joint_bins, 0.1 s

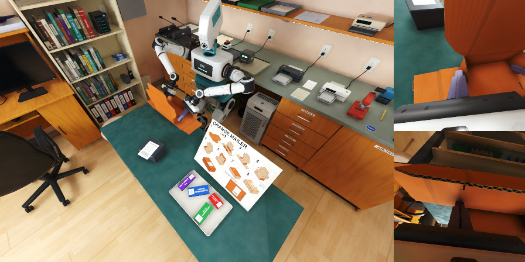R joints 120 21 -126 114 -121 61 -73, 555 -90 20, 69 -2 -73, 3 100 0, 2. L joints 120 49 -123 113 -103 41 70, 563 159 42, 56 -29 -77, -12 -95 28, 0. Torso joints 258. Base. Camera 1071 855 920, -45 -46 -77, -70 72 -2

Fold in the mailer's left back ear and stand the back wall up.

128 128 128 128 128 128 128 0 128 126 128 128 127 131 131 0 128 128 128 128
